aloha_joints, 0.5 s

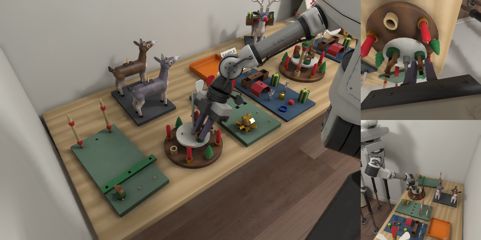R joints 51 108 -115 128 -63 37 129, 578 144 92, -14 47 -87, -96 -27 0, 20. Torso joints 672. Base. Camera 43 370 679, 71 -22 -67, -33 -94 -4
[0.884, 1.888, -2.010, 2.230, -1.107, 0.645, 2.251, 0.18, 0.672, 0.000, 0.000, 0.000]

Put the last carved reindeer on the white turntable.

[0.901, 1.908, -1.972, 2.241, -1.074, 0.667, 2.246, 0.20, 0.672, 0.000, 0.000, 0.000]
